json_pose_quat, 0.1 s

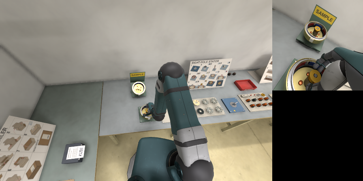R 428 191 879, 1 21 -98, 99 17 5, 41, tips 15 19 124, 24 74 126, 7 75 125. Base. Head 14 55. Camera 10 191 1758, 56 14 -82, 24 -97 0
{"arm": {"position": [0.428, 0.191, 0.879], "rotation": [0.064, -0.640, -0.761, -0.084], "gripper": 0.041, "thumb": [0.015, 0.019, 0.124], "index": [0.024, 0.074, 0.126], "middle": [0.007, 0.075, 0.125]}, "base": [0.000, 0.000, 0.000], "head": [0.244, 0.959]}

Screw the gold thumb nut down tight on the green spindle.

{"arm": {"position": [0.428, 0.192, 0.879], "rotation": [-0.014, -0.530, -0.848, -0.017], "thumb": [0.015, 0.018, 0.124], "index": [0.024, 0.075, 0.126]}}
